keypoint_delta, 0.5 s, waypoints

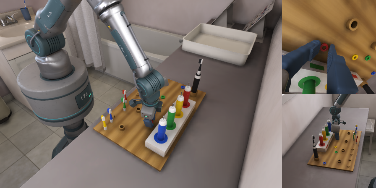R 48 587 513, 7 97 23, 31 -24 92, 24. Camera 616, 0 65 76, 100 0 0

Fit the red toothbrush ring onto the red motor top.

R500507500502498505491500498
